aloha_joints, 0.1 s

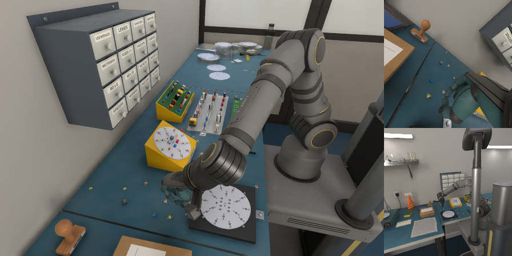R joints -17 23 41 105 -60 64 109, 407 280 37, 1 0 -100, 92 -39 1, 0, tips 14 29 91, 16 45 92, 5 37 58. Torso joints 367. Base. Camera 300 583 488, 18 -80 -58, -97 -22 1
[-0.296, 0.403, 0.711, 1.829, -1.044, 1.119, 1.903, 0.00, 0.014, 0.029, 0.091, 0.016, 0.045, 0.092, 0.005, 0.037, 0.058, 0.367, 0.000, 0.000, 0.000]

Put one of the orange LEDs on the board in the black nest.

[-0.318, 0.290, 0.828, 1.983, -0.970, 1.153, 2.015, 0.00, 0.015, 0.031, 0.090, 0.016, 0.043, 0.091, 0.005, 0.037, 0.059, 0.367, 0.000, 0.000, 0.000]
